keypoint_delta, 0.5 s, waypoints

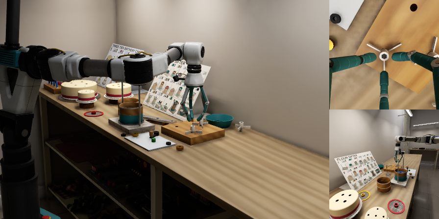R 126 574 1954, 0 100 0, 77 0 64, 31, tips 0 -22 200, 19 11 200, -19 11 200. Base. Camera 674, 0 26 96, 100 0 0

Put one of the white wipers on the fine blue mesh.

R500541500496500497503499503t500500500i501500500m500500500 B500500500
